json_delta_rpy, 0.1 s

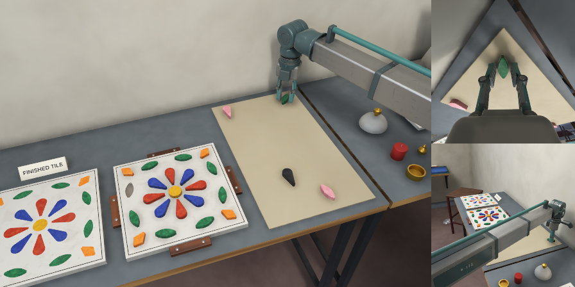R 853 140 27, 0 0 -100, -80 -60 0, 30. Base. Camera 69 776 780, 65 -30 -70, -46 -89 -4

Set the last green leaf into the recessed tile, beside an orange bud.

{"arm": {"grip": 0.13}}
